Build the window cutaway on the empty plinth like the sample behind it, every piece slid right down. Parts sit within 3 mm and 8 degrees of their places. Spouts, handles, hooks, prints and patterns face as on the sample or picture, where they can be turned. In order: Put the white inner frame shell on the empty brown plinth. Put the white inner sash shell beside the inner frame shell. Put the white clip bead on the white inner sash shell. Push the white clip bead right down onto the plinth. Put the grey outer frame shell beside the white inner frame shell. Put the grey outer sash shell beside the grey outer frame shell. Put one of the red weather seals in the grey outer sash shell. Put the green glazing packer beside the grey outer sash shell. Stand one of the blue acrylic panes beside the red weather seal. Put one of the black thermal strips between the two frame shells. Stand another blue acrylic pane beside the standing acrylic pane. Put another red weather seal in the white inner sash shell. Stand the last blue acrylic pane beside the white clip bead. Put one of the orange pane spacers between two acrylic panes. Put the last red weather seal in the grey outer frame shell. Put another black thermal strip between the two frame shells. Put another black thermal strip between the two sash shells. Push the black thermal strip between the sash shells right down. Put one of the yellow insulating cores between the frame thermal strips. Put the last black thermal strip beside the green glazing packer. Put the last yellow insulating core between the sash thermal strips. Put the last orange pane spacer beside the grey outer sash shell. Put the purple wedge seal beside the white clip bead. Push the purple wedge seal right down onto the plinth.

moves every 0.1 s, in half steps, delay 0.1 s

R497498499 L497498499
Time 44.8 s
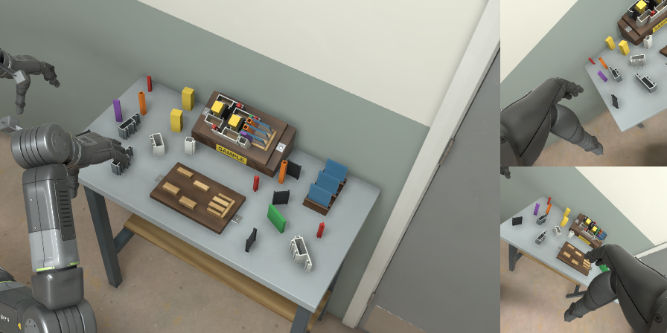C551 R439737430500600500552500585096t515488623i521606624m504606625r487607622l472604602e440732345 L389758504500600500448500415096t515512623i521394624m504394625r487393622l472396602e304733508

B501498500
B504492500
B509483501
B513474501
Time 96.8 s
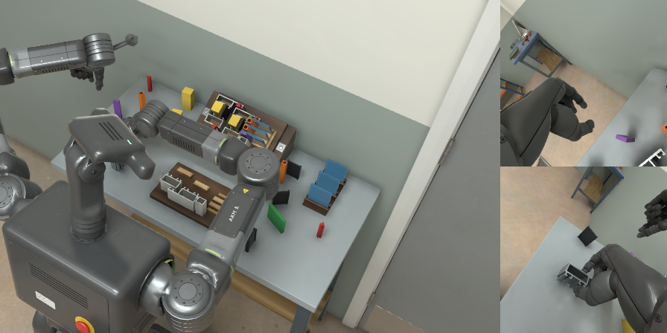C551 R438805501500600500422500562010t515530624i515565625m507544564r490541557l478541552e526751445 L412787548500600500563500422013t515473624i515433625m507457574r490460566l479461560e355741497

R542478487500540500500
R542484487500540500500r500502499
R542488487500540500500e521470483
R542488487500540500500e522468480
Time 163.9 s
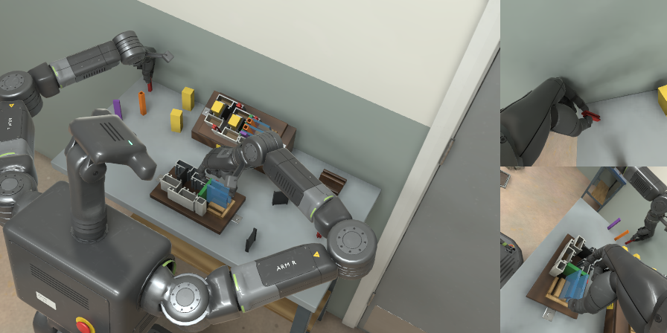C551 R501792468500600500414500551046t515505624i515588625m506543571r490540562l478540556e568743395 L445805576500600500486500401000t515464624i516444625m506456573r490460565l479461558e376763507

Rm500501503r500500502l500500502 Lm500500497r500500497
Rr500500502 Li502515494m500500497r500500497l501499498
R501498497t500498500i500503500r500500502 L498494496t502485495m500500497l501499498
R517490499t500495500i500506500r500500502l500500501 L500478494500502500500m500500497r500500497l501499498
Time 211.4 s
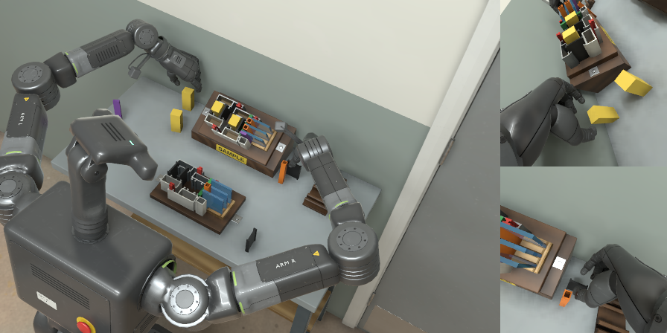C551 R553800498470594517552500586015t515526624i515567625m507544574r490540566l479539560e569741391 L476796559512594532407500536032t515486624i515421625m507457574r490459566l479461560e388756509

hold
R499510498t500503500i500498500
R499520498t500505500i500496500
R499528498
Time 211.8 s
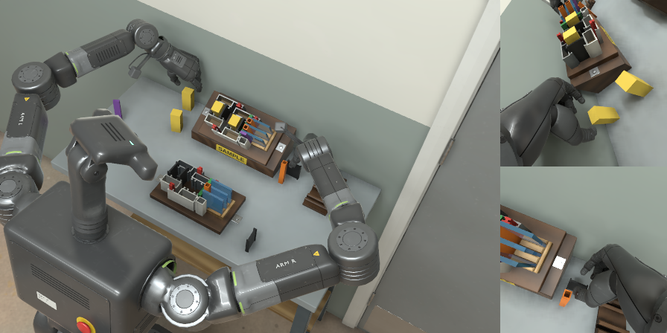C551 R553802498471594517552500586011t515529624i515566625m507544574r490540566l479539560e569742392 L476796559512594532407500536032t515486624i515421625m507457574r490459566l479461560e388756509

R499526498t500504500i500496500
R499516498t500504500i500496500 L499498498
Rt500504500i500496500
Rt500504500i500496500
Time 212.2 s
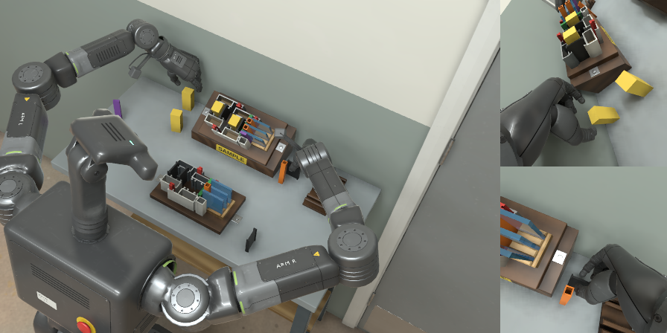C551 R553806498470594517552500586004t515534624i515561625m507544574r490540566l479539560e569744392 L476796559512594532407500536032t515486624i515421625m507457574r490459566l479461560e388756509

Rt500504500i501496500
Rt500504500i501495500
Rt500504500i501495500
Rt500504500i500495500
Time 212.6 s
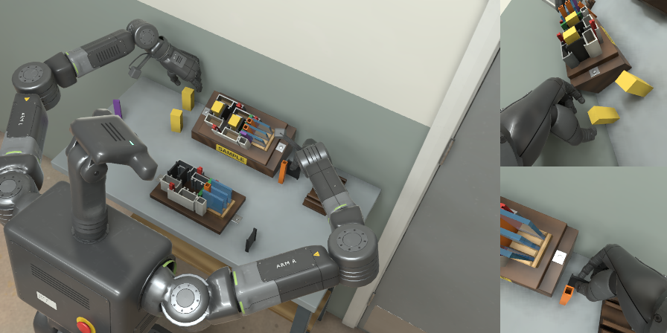C551 R553805498470594517552500586000t515538624i516556626m507544574r490540566l479539560e569744392 L476796559512594532407500536032t515486624i515421625m507457574r490459566l479461560e388756509

hold
Rt500504498i500496498r500500499
R499488498t501508497i502492497m500500497r500500497l501500498
R499466498t501511495i502489495
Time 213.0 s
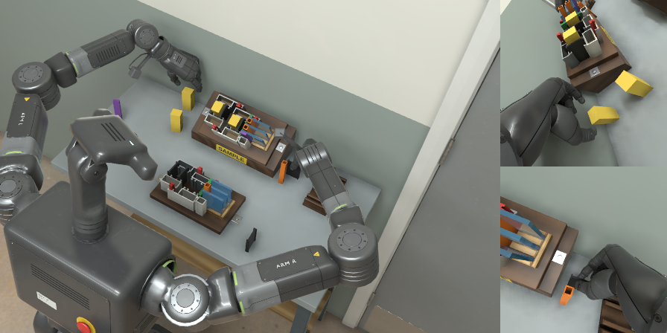C551 R553805498470594517552500586000t515539624i516554625m507544573r490540565l479539559e569744392 L476796559512594532407500536032t515486624i515421625m507457574r490459566l479461560e388756509

R497440499502494499500m500500497r500500497l501500497
R495420498502482499500t501510497m500500497r500500497l501500497e497474493
R488414496500472500500m500500497r500500497
R479414496500464500500m500500497r500500497l500500498
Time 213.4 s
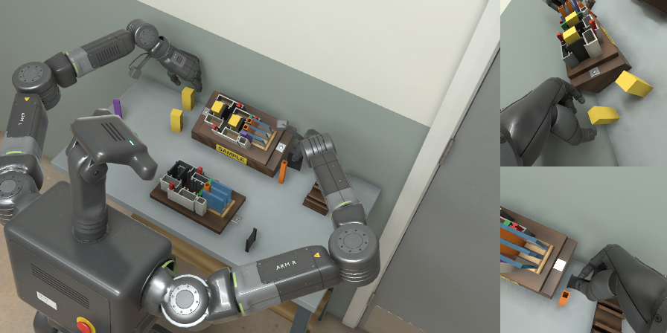C551 R552792498469594515543500590000t515540624i516554625m507544569r490540561l479539556e569740390 L476796559512594532407500536032t515486624i515421625m507457574r490459566l479461560e388756509

R467422492500462500500m500500497r500500497l500500498
R456428488500460500500
R446434485500460500500m500500497r500501497l500501498
R439440482500460500500
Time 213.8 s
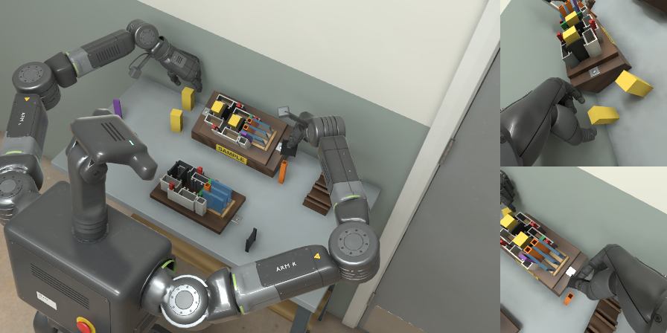C551 R545778496466594506518500598000t515540624i516554625m507544566r491540558l479539553e568739391 L476796559512594532407500536032t515486624i515421625m507457574r490459566l479461560e388756509

R433450480500460500500m500500497l500501498
R426458478500460500500e493490514
R424466477500460500500m500501498r499501499l500501499e492488516
R421472476500460500500
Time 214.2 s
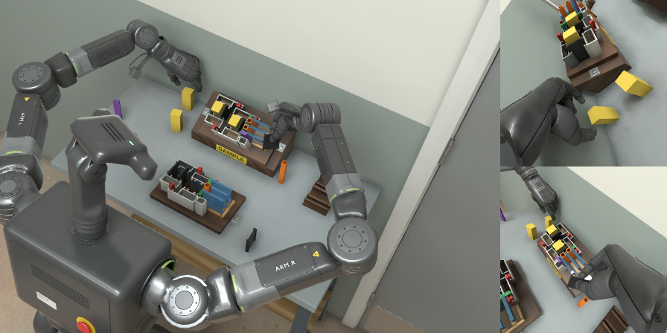C551 R531769492466594497491500600000t515540624i516554625m507544563r490541557l479540552e567736393 L476796559512594532407500536032t515486624i515421625m507457574r490459566l479461560e388756509

R421480476500462500500
R418486475498462501500t502511496r500502499l500501499
R419490477499462503500
R417496476501460502500
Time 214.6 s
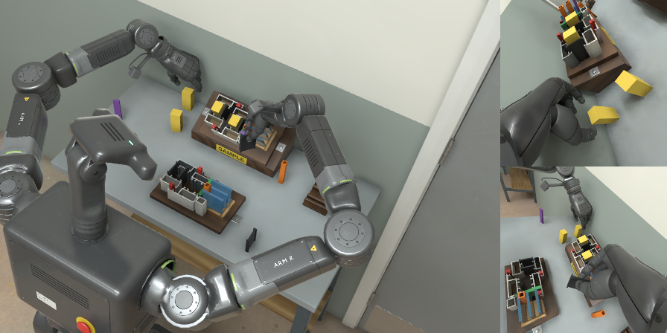C551 R515766487468594488465500594000t515540624i516554625m507545563r490543556l478542551e565736398 L476796559512594532407500536032t515486624i515421625m507457574r490459566l479461560e388756509

R417504476500460500500
R417508476500460500500e485504538
R418514475501460502500e485508538
R420524474501460502500e485512538
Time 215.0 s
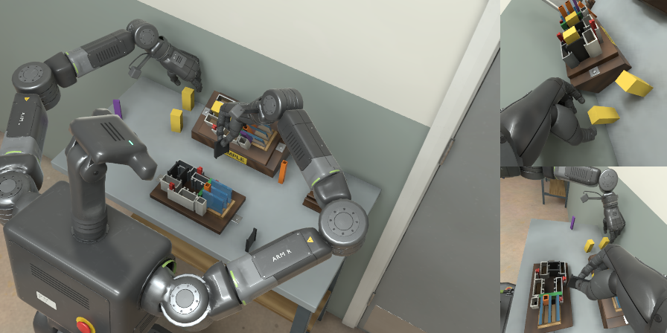C551 R499768482472594480441500581000t515540624i516554625m507545563r490543556l478542550e563737405 L476796559512594532407500536032t515486624i515421625m507457574r490459566l479461560e388756509

R426534476500460500500 L499498498
R431544481500460500500
R446556483500462500500
R461570488499466503500
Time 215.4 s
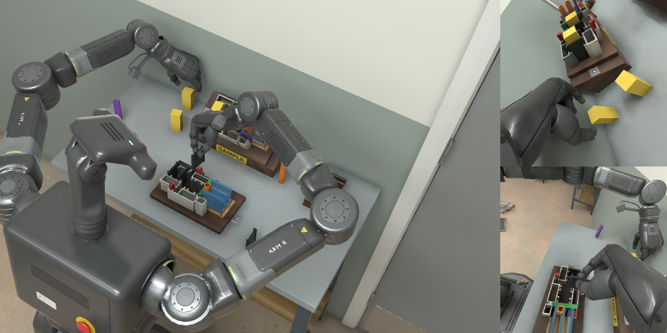C551 R486777478479594474422500562000t515540624i516554625m507545563r490543556l478542550e559742414 L476796559512594532407500536032t515486624i515421625m507457574r490459566l479461560e388756509

R479572491500474500500e492542527
R491568495500486500500e497534514
R498546496
R501522497
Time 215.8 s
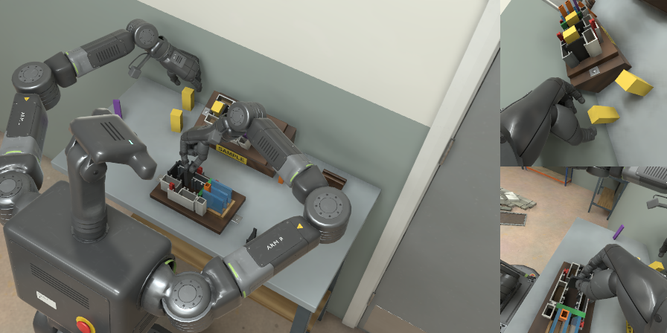C551 R483790477482594471415500552000t515540624i516554625m507545563r490543556l478542550e558749417 L476796559512594532407500536032t515486624i515421625m507457574r490459566l479461560e388756509

hold
hold
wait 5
R502496495503510503500
R504496494504518505500
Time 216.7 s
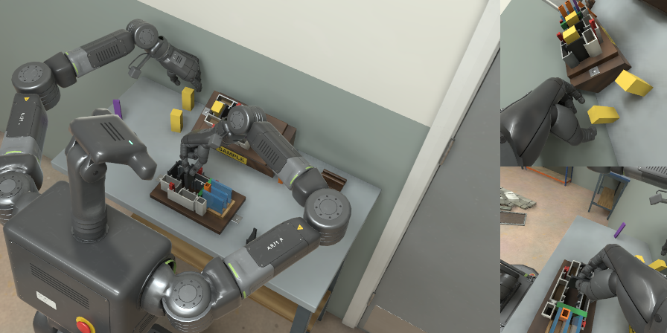C551 R484791477481594471415499553000t515540624i516554625m507545563r490543556l478542550e559750417 L476796559512594532407500536032t515486624i515421625m507457574r490459566l479461560e388756509

R504496494504516505500
hold
hold
hold
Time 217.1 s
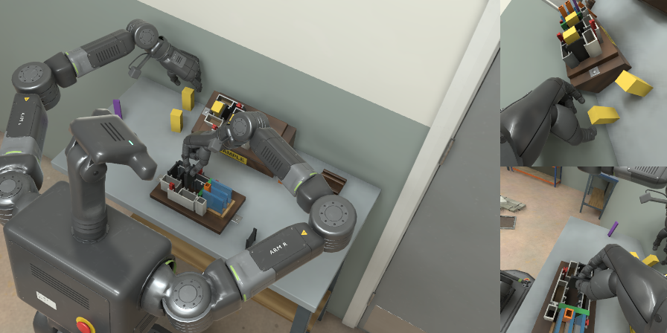C551 R484790477477594475420496560000t515540624i516554625m507545563r490543556l478542550e561750414 L476796559512594532407500536032t515486624i515421625m507457574r490459566l479461560e388756509

hold
R498502496
R498506496
R499510498
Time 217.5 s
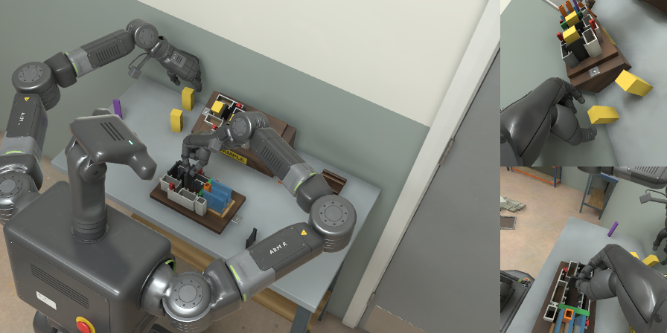C551 R484791477477594475420496560000t515540624i516554625m507545563r490543556l478542550e561750414 L476796559512594532407500536032t515486624i515421625m507457574r490459566l479461560e388756509

R499508498
R499506498
hold
hold
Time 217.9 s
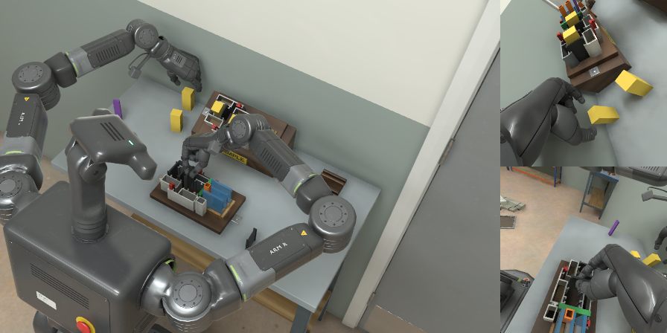C551 R484792477477594475420496560000t515540624i516554625m507545563r490543556l478542550e561751414 L476796559512594532407500536032t515486624i515421625m507457574r490459566l479461560e388756509

R501498497
hold
R501500497
R499502498
R499506498
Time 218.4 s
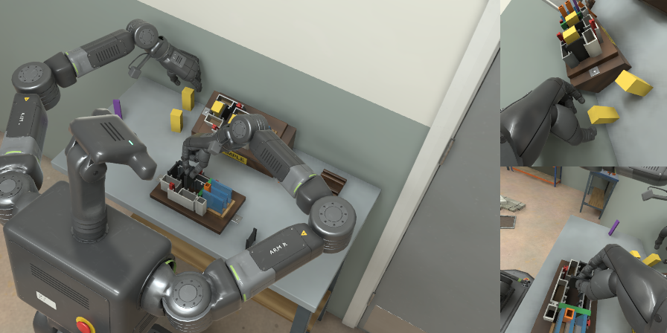C551 R484793477477594475420496560000t515540624i516554625m507545563r490543556l478542550e561751414 L476796559512594532407500536032t515486624i515421625m507457574r490459566l479461560e388756509

R499510498
R501510497
hold
hold
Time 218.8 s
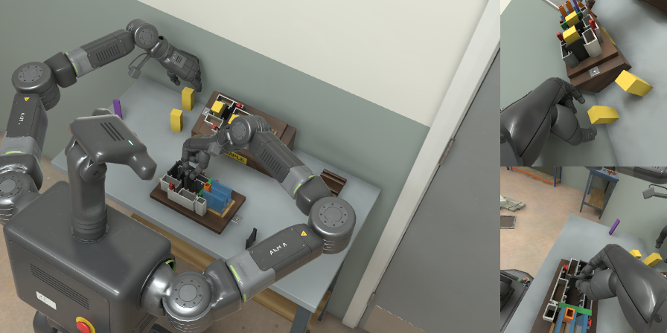C551 R484794477477594475420496560000t515540624i516554625m507545563r490543556l478542550e561752414 L476796559512594532407500536032t515486624i515421625m507457574r490459566l479461560e388756509

hold
Rt501507497i501492497
Rt500502499i500497499
R500498496t500499500i500501500
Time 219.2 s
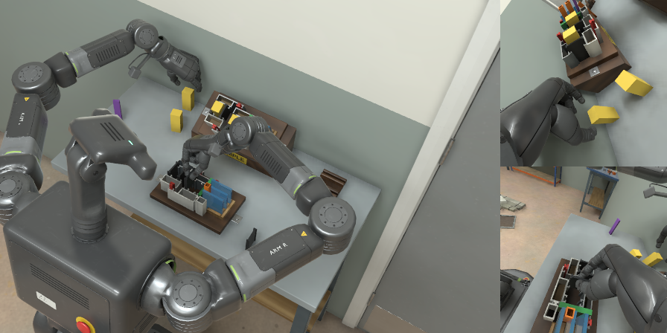C551 R484794477477594475420496560000t515540624i516554625m507545563r490543556l478542550e561752414 L476796559512594532407500536032t515486624i515421625m507457574r490459566l479461560e388756509

Rt500499500
Rt500498500i500502500
Rt500498500i499502500
Rt500497500i499504500
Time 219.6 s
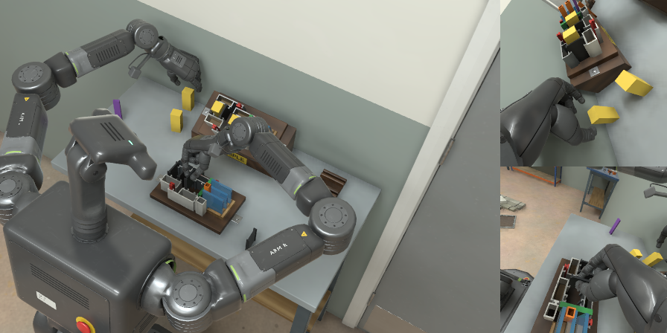C551 R484794477477594475420496559000t515538624i516556625m507545563r490543556l478542550e561752414 L476796559512594532407500536032t515486624i515421625m507457574r490459566l479461560e388756509

Rt500497500m500500501
Rt501497500m500500502r500499502l500499501
Rt500498500m500499507r500498506l501498505
Rt500498500i500501500m500497506r500498504l501497505
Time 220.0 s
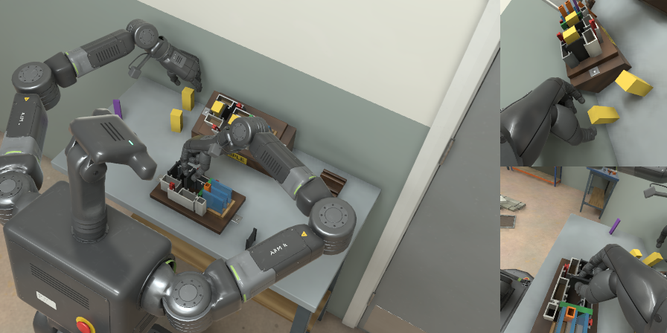C551 R484794477477594475420496560003t515535624i516560625m507545564r490543557l478541551e561752414 L476796559512594532407500536032t515486624i515421625m507457574r490459566l479461560e388756509

Rm499499507r500498506l501499506
R499496498t500499501m499501504r500499505
R499490498m500501504r500499505l500500503
R499484498r500500502
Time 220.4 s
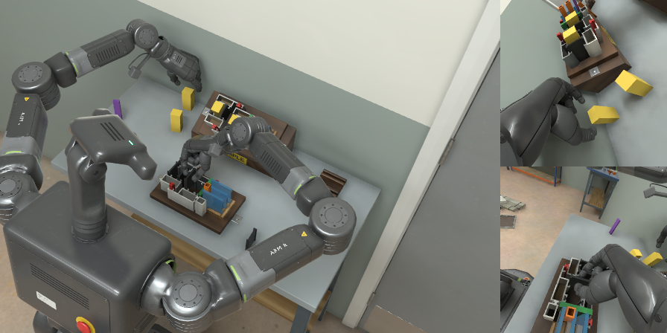C551 R484794477477594475420496560005t515533624i516561625m506544572r490540564l479540558e561752414 L476796559512594532407500536032t515486624i515421625m507457574r490459566l479461560e388756509

R501480497r500500501l500500501
R501478497m500500501
R501478497e496484502
R499480498
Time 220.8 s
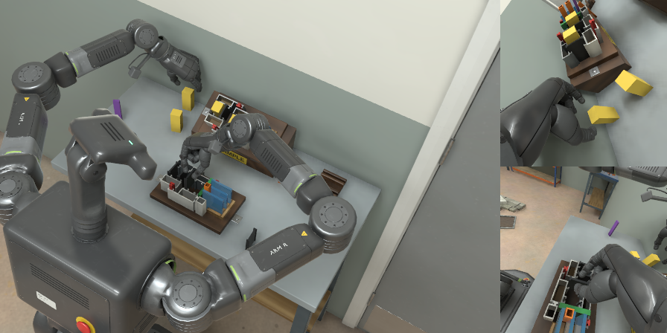C551 R484791477477594475420496560005t515533625i516561625m507544574r490540566l478539559e561750413 L476796559512594532407500536032t515486624i515421625m507457574r490459566l479461560e388756509

R493486499510496492500
R487492499519492483500
R485496500526490479500
R485496500528490478500
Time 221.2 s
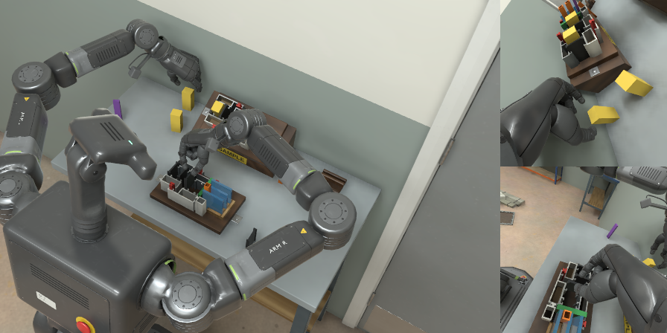C551 R483789477484597482418497557005t515533625i516561625m507544574r490540566l478539559e560746414 L476796559512594532407500536032t515486624i515421625m507457574r490459566l479461560e388756509

R485496500528488478500
R487496499526490479500
R491498499516494487500
hold
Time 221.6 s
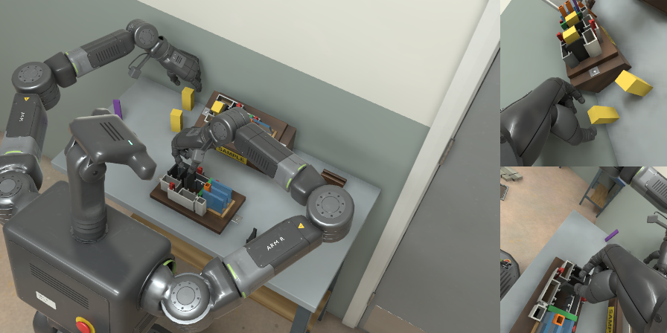C551 R481788478499600499414500551005t515533625i516561625m507544574r490540566l478539559e558741415 L476796559512594532407500536032t515486624i515421625m507457574r490459566l479461560e388756509

hold
hold
R500502496e501496497
R500508494500502500500
R500510494
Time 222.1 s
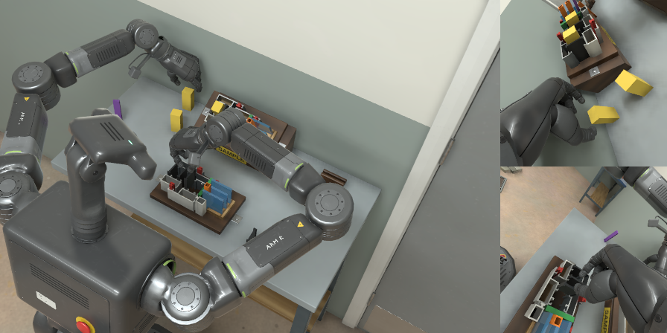C551 R480789478500600500413500550005t515533625i516561625m507544574r490540566l478539559e558740414 L476796559512594532407500536032t515486624i515421625m507457574r490459566l479461560e388756509

R500512496
R499518498
R499522498
R499528498
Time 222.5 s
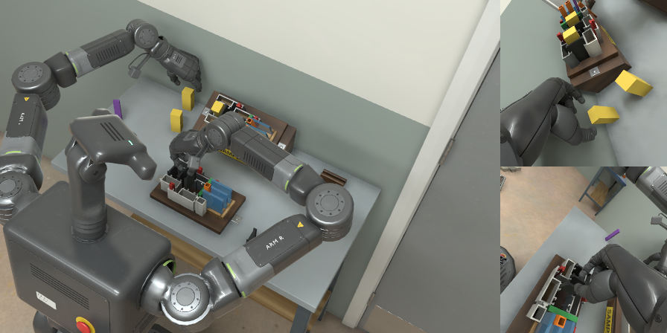C551 R480792478500600500414500551004t515533625i516561625m507544574r490540566l478539559e559742415 L476796559512594532407500536032t515486624i515421625m507457574r490459566l479461560e388756509

R500528500
R500528500
R500524500
R499516498
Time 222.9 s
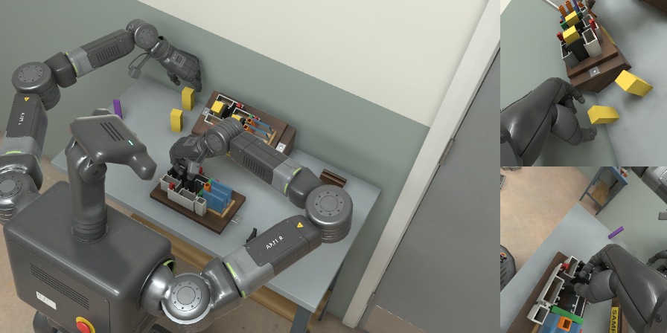C551 R480797479500600499414500551004t515533625i516561625m507544574r490540566l478539559e559745416 L476796559512594532407500536032t515486624i515421625m507457574r490459566l479461560e388756509

Rt500499499
hold
hold
hold
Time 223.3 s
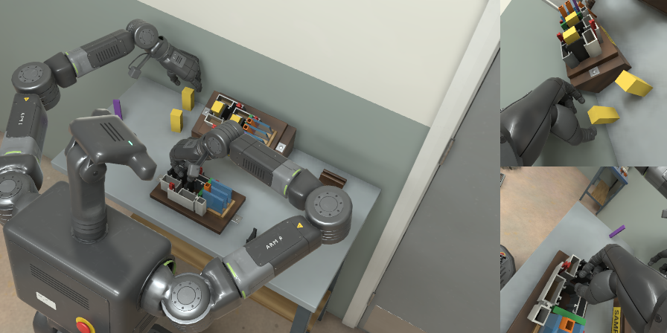C551 R480798479500600500414500551004t515533623i516560625m507544574r490540566l478539559e559745416 L476796559512594532407500536032t515486624i515421625m507457574r490459566l479461560e388756509

R501496497t501499501 L499510498t500495500i500505500
R501490497 L499522498
R501478497 L499532498t500495500i500505500
R499470498e498482496 L499528498t500496500i500505500
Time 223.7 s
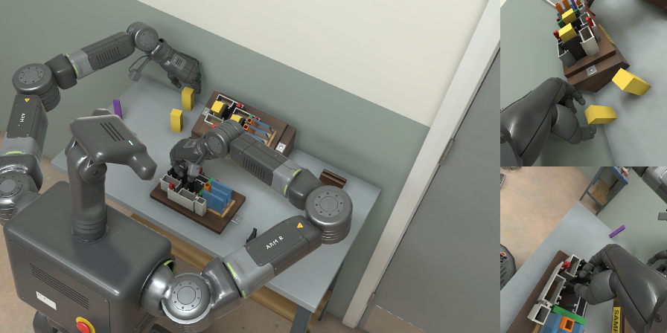C551 R480797479500600499414500551005t515532624i516560625m507544574r490540566l478539559e559745415 L476800559512594532407500536025t515481624i515425625m507457574r490459566l479461560e388758509

R498474496 L498518496t500497500i500505500
Rt500501500 Lt500497500i500505500
Lt500497500i500505500
Lt500496500i500505500
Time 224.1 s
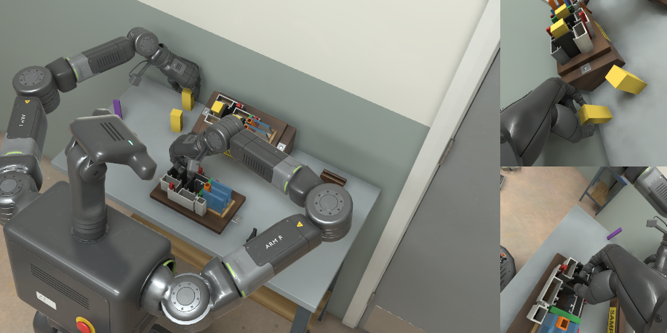C551 R480794478500600500414500551005t515533624i516560625m507544574r490540566l478539559e559742415 L476802559512594532407500536019t515478624i515431625m507457574r490459566l479461560e387760509

Lt500496500i500505500
L501498497500502500500t500496500i500505500
R501498497 Lt499500500i500501500
Lt500494499i501507498r500500499l500500499
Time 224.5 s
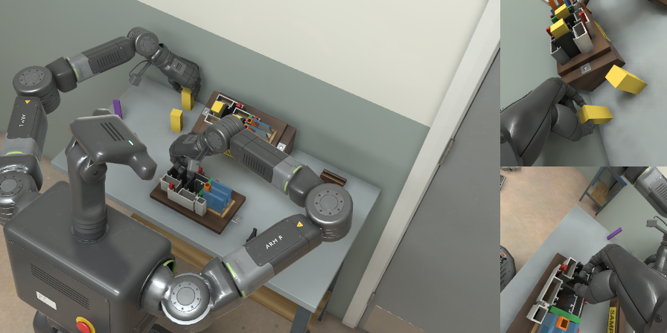C551 R480794478500600500414500551005t515533624i516560625m507544574r490540566l478539559e559742415 L476803559513594532407500537015t515475624i515434626m507457574r490459566l479461560e387760509

Lt501487497i502513496m500500497r500500497l501500497
Lt502483495i503516494
Lm500500497r500500497l501499497
L501496497t502483495i503516495m500500497r500500497l501500497
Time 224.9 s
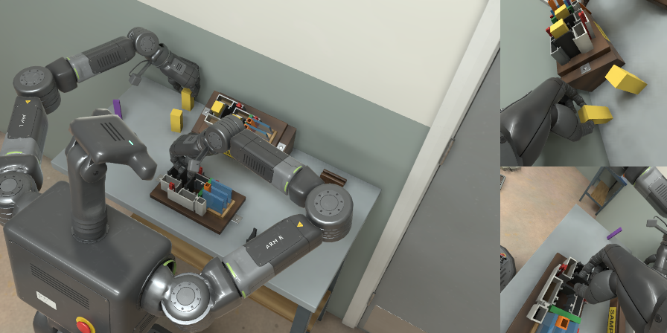C551 R480794478500600499414500551005t515533624i516560625m507544574r490540566l478539559e559742415 L476803559513594532407500537013t515474624i516436625m507457571r490459563l479461557e387760509

Lm500500497r500500497l500500498
Lt502483496m500500497r500500497l500500498
hold
Li501517495m500500497r500500497l500499498
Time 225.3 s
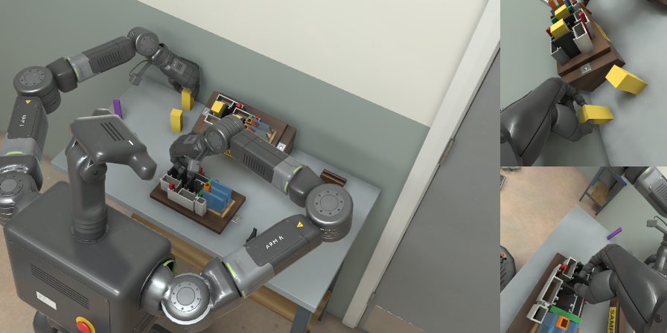C551 R480794478500600500414500551005t515533624i516561625m507544574r490540566l478539559e559742415 L476803559513594532407500537012t515473624i517435625m507457567r490460560l479460554e388760509

hold
R503488497502496499500t499494500i499506500 L500484496500496500500
R508472493502486499500t499488500i499512500 L500464496500492500500m500499498r500499498l500499499
R515462485500474500500t500484500i500516500 L500442489502482499500
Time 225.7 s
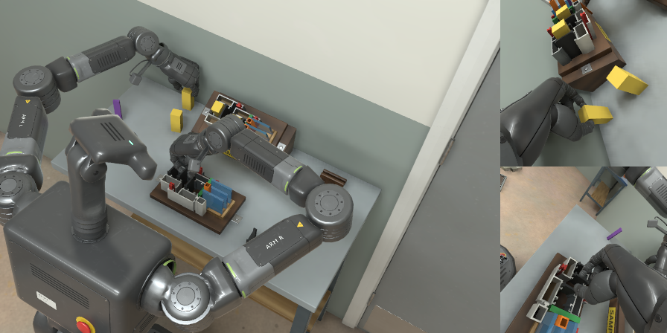C551 R481792478500600500412500548012t515528624i515566625m507544574r490540566l478539559e559742414 L476800559512594532406500535013t515474624i515436625m507456565r490459558l479460552e387758509

R526464474501464502500t500482500i500518500 L502428478502472499500
R534470467500460500500t500486500i500513500 L501426461500464500500m500499499r499499499l500499499e470444491
R539478463500460500500i500508500 L502432447500460500500
R539482463500462500500 L500442437500460500500
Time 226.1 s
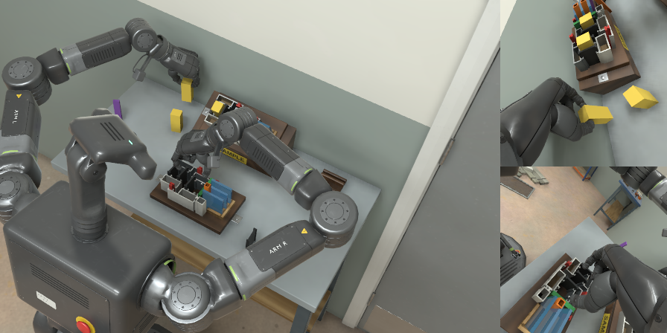C551 R487786473500600501403500524039t515510625i515584625m507544574r490540566l478539559e561745412 L476787553505594534401500514013t515474624i515436625m507455563r490458556l478458551e382748507

R541488462498462501500 L502452430500460500500
R543490463500460500500 L502458426500460500500
R543492463500460500500e509510485 L502466421500458500500
R542496461500460500500e509508485 L502472419499458498500
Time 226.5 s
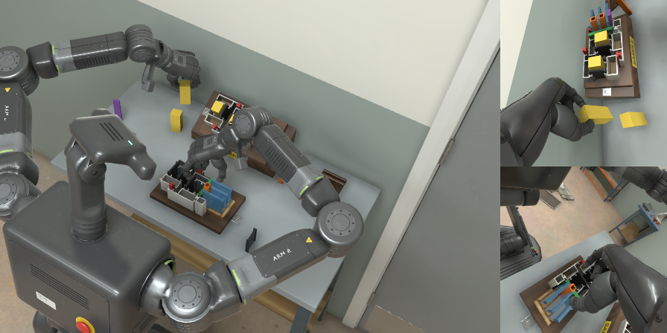C551 R495784466499600501400499498041t514509624i515585625m507544574r490540566l478539559e564749408 L476779539495594535401500487013t515474624i515436625m507455563r490458556l478458551e378740505

R541496462499462498500e506506489 L501476418499460498500
R541498462499462498500e505508491 L501480418500460500500
R539500463499460498500e505508491 L501482418500460500500
R541504462498460501500e505508491 L500490416500458500500
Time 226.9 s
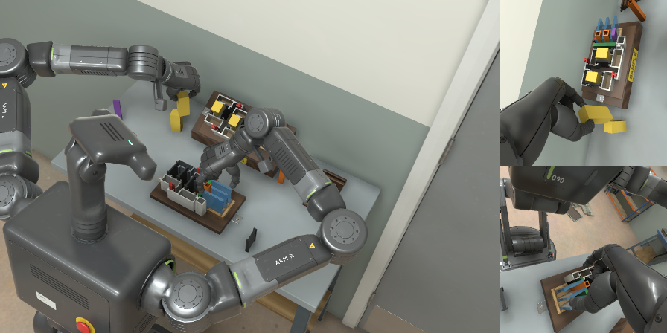C551 R503784458500600500404500472041t514508624i515585625m507544574r490540566l478539559e565750405 L476775523487593533408501461013t515474624i515436625m507455563r490458556l478458551e381732503

R541504462500460500500e506510489 L500492416500458500500
R541504462500462500500e506512489 L501494418500460500500
R541508462499460498500e506510489 L500498416500460500500
R539510463499460498500 L500502416500460500500
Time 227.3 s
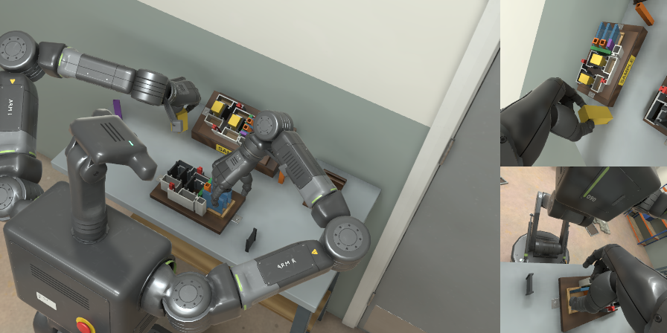C551 R511786451499600500415500447041t514508624i515585625m507544574r490540566l478539559e567752402 L476774507479593529422502437013t515474624i515436625m507455563r490458556l478458551e390724501

R538512465499460498500 L501508418498460501500e574464480
R538516465500462500500 L502514419500460500500e579466476
R536522466500462500500 L500522422500460500500e581474476
R532530467499460498500 L499534435500464500500e576488480
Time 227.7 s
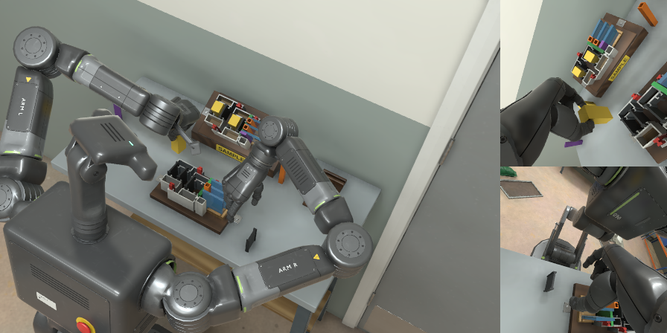C551 R519789444499600501432500427041t514508624i515585625m507544574r490540566l478539559e568755399 L476777491472593522442502419013t515474624i515436625m507455563r490458556l478458551e405718496

R528534473499460498500e501498493 L498540458500472500500
R520538479499464498500e501492493 L496538480498482501500
R510542487499472498500e499486498 L497520493
R502534495499482498500e499494503 L497506497
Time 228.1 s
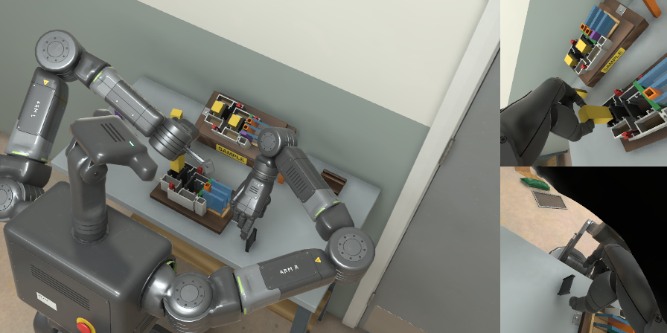C551 R524797440500600500452500412041t514508624i515585625m507544574r490540566l478539559e569754398 L476784485469593518454501411013t515474624i515436625m507455563r490458556l478458551e414718495

R499518498500492500500e499496503 L497498499
hold
hold
hold
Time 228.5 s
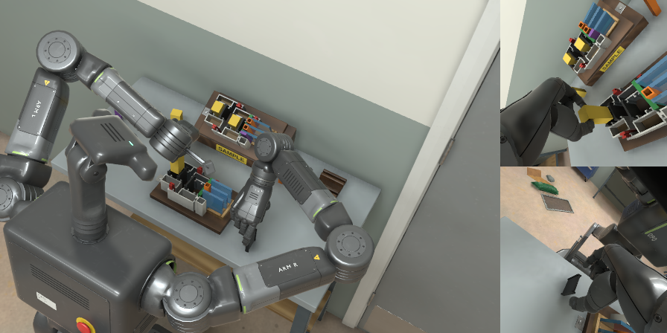C551 R524800440500600500455500411041t514508624i515585625m507544574r490540566l478539559e568753398 L476784485469593517453501412013t515474624i515436625m507455563r490458556l478458551e414718495

hold
hold
R496496500 L496498502
R494498500
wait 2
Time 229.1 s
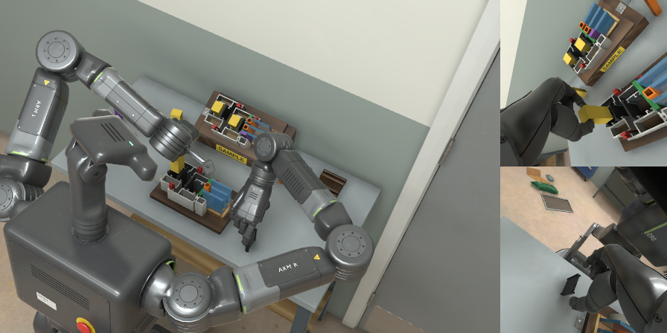C551 R524800440500600500455500411041t514508624i515585625m507544574r490540566l478539559e568753399 L475784485469593517453501412013t515474624i515436625m507455563r490458556l478458551e413718495

L497498499502498499500
hold
L497498499500500500500
L497500499497506499500
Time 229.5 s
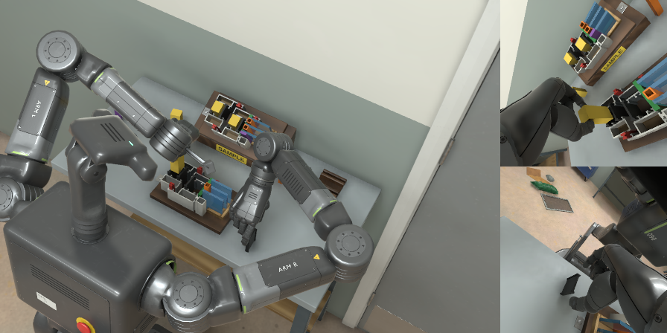C551 R524800440500600500455500411041t514508624i515585625m507544574r490540566l478539559e568753399 L475784485469593518454502411013t515474624i515436625m507455563r490458556l478458551e414718495

L498504501496510500500
R498496501 L498506501
L498508501498504501500
hold
